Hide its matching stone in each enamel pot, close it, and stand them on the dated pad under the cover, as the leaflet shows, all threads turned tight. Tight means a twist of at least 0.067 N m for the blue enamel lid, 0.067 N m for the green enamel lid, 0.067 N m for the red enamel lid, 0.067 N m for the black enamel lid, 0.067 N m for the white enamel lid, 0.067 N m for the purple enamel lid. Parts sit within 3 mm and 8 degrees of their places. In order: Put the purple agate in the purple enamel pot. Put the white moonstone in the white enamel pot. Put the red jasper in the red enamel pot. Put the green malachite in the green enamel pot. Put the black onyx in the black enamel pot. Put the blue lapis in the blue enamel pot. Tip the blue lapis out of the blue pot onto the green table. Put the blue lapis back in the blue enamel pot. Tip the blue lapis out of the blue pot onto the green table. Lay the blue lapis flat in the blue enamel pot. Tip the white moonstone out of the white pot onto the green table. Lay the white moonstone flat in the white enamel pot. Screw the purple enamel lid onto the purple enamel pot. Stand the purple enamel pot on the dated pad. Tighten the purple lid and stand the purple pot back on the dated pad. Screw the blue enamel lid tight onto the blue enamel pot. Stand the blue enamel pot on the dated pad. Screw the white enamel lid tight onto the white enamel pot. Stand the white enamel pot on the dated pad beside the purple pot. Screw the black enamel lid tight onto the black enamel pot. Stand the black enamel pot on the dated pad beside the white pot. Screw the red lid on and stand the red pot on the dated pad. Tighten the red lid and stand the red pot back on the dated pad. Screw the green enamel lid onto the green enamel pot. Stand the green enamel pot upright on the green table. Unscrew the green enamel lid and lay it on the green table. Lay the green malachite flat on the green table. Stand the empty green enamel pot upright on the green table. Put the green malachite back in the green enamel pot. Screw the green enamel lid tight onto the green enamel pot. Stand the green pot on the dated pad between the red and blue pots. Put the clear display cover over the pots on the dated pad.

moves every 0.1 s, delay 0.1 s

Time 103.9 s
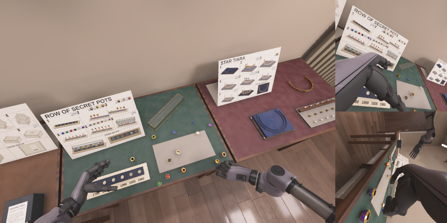C560 R568699289470559574405490470020t516522608i523571609m505543574r489540566l473538559e634613213 L443658270583543535548477415096t515512623i526395624m505394625r484394622l460398603e432641151 E483560

R502493494
R503492494
R501496497
hold
hold
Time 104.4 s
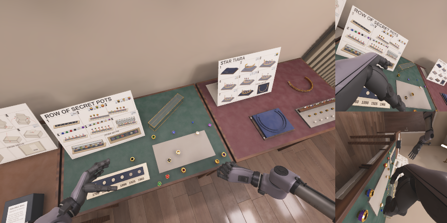C560 R568696287470559574405490470020t516522608i523571609m505543574r489540566l473538559e636609214 L443658270583543535548477415096t515512623i526395624m505394625r484394622l460398603e432641151 E483560

hold
hold
R508497508496503499500t500503500i500497500
R516495517492506498500t500505500i500495500
R522494523488509497500
R522495524486511497500i500497500
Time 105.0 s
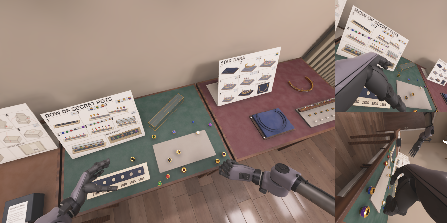C560 R572695290473564572404489474016t516524608i523568609m505543574r489540566l473538559e638606218 L443658270583543535548477415096t515512623i526395624m505394625r484394622l460398603e432641151 E483560

R520496520485511497500
R518497518486512496500t500497500
R516498517487512496500t500501499i500496499m500500499r500500499l500500499
R513498515487514497500t500499500i500500501m500501500r500500501l500500501
R513499514487515497500t500501500i500499500m500501500r500500501l500500501
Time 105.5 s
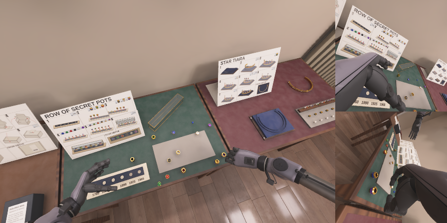C560 R582694300490581557400492495013t516526608i522564609m505543574r489540566l473538559e641601224 L443658270583543535548477415096t515512623i526395624m505394625r484394622l460398603e432641151 E483560

R512501514486516496500t500501501i500502501m500500501
R511504516484520495500i500501500
R509506517482524494500
R505507516482526494500
R500509517482527494500
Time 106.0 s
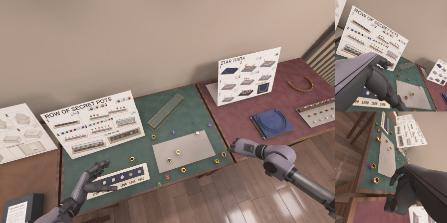C560 R589695307511594532404502528012t516527609i522565610m505544575r489540567l473538560e635613220 L443658270583543535548477415096t515512623i526395624m505394625r484394622l460398603e432641151 E483560

R495512518483529493500
R489514518485530492500
R483515520488531491500
R476517523490532491500
R470517526492531490500
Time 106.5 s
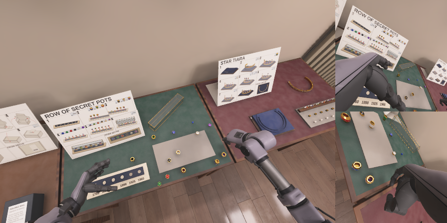C560 R587701315530595495431525568011t516528609i523565610m505544575r489540567l473538560e608639225 L443658270583543535548477415096t515512623i526395624m505394625r484394622l460398603e432641151 E483560

R465517529495531489500
R461515531499529489500
R460513531503526489500
R460510530506522490500
R461507529508519491500
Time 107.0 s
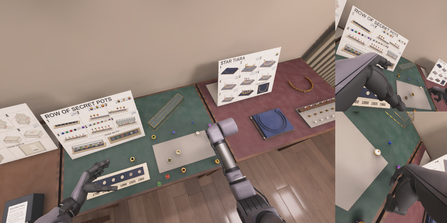C560 R571709329536589471480537591011t516528609i523565610m505544575r489540567l473538560e568650242 L443658270583543535548477415096t515512623i526395624m505394625r484394622l460398603e433641151 E483560

R462505528510516492500
R463502527511514493500
R465500525512512494500
R467499523512510495500
R469498521512508496500
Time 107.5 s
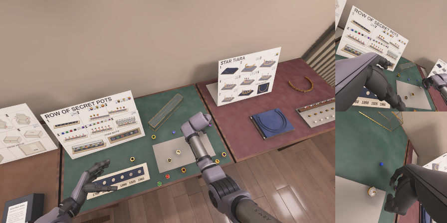C560 R552710344539589476511521597011t516528609i522565610m505544575r489540567l473538560e547645255 L443658270583543535548477415096t515512623i526395624m505394625r484394622l460398603e432641151 E483560

R470496520512507497500
R474495517511506498500
R478495514509505498500
R487498508505502499500
R496500503502500500500
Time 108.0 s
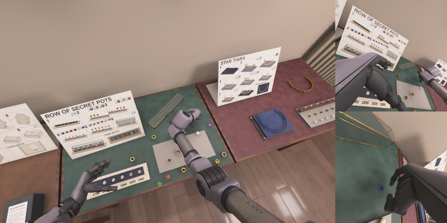C560 R538709354542590488524502597011t516528609i523565610m505544575r489540567l473538560e536638263 L443658270583543535548477415096t515512623i526395624m505394625r484394622l460398603e432641151 E483560

hold
hold
hold
hold
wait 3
R501504501500501500500
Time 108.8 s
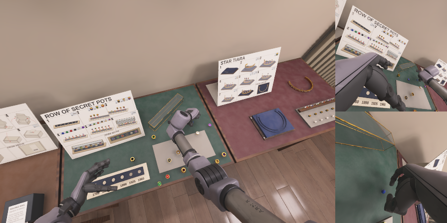C560 R537709354542590489524500597011t516528609i523565610m505544575r489540567l473538560e536637263 L443658270583543535548477415096t515512623i526395624m505394625r484394622l460398603e432641151 E483560

R503509503500502500500
R504511503
R504512502
R503512500
R503510499
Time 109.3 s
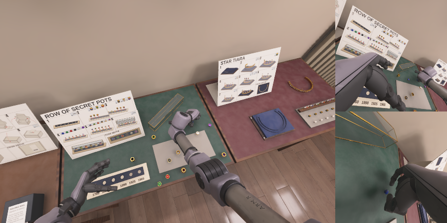C560 R539714355542590488526500597011t516528609i523565610m505544575r489540567l473538560e536635267 L443658270583543535548477415096t515512623i526395624m505394625r484394622l460398603e432641151 E483560

R502507500
R502505499
hold
hold
hold
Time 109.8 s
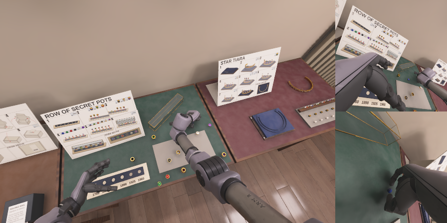C560 R540716355542590489526500597011t516528609i523565610m505544575r489540567l473538560e537634269 L443658270583543535548477415096t515512623i526395624m505394625r484394622l460398603e432641151 E483560

Rt500502500i500498500
Rt500505500i500495500
hold
Ri500495500
Rt500502500i500495500
Rt500502500i500495500
Rt500503500i500495500
